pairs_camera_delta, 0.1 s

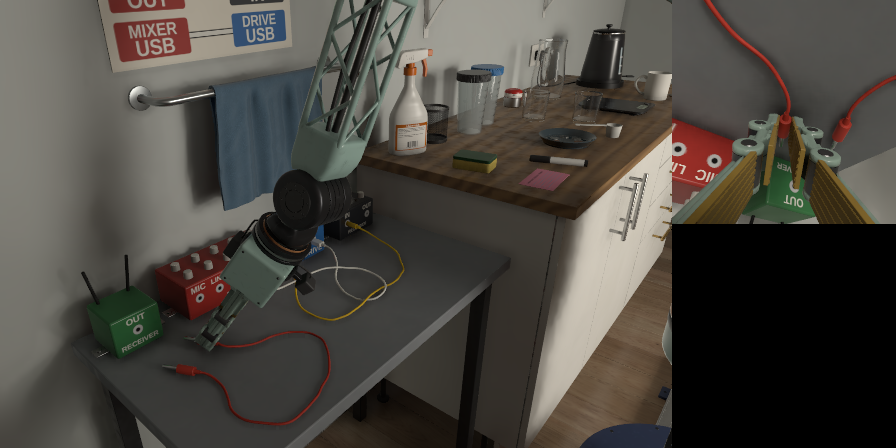R -216 190 895, -54 67 50, -28 42 -87, 13. Camera 584, -3 -90 -43

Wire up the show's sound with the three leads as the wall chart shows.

position x=+2 y=-14 z=-1 rotation rx=+0.7 ry=+5.9 rz=+2.8 grip=-13
